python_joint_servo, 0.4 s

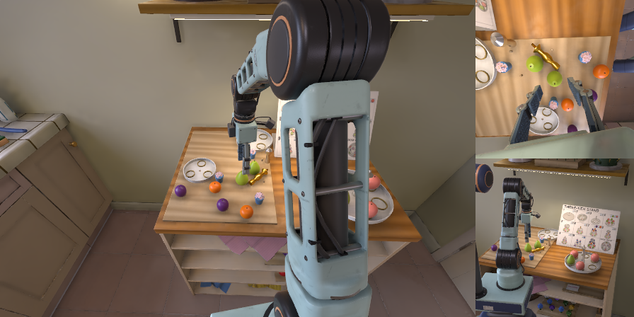R joints -2 25 1 98 -1 57 90, 522 20 122, -1 0 -100, -100 -4 1, 64. Torso joints 328. Base. Camera 3 122 621, 73 -11 -67, -15 -99 0
arm.servo_j([-0.029, 0.433, 0.016, 1.715, -0.012, 1.002, 1.577])
arm.gripper.move(0.064)
torso.move(0.328)
base.move(0.000, 0.000, 0.000)

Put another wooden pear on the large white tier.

arm.servo_j([-0.030, 0.441, 0.018, 1.726, -0.009, 0.976, 1.575])
